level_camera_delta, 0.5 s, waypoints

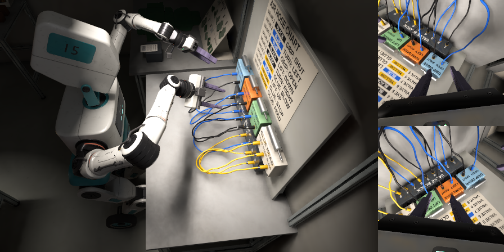R 135 763 685, 79 56 25, 18 -60 78, 60. L 110 763 935, 83 55 -10, -33 62 71, 61. Base. Camera 1037, 0 82 58, 100 0 0

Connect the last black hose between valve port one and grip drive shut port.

R497498496500502500500 L495498503500498501500 B500500500
